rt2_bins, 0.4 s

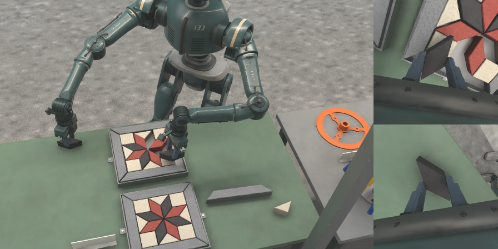R 629 -283 43, 0 1 -100, -98 -17 0, 40. L 502 154 101, 13 -9 -99, -56 -83 0, 40. Base. Camera 1519 650 1584, -60 -26 -76, -46 89 6

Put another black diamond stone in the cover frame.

0 128 128 128 128 128 128 189 116 83 127 128 128 87 189 128 128 128
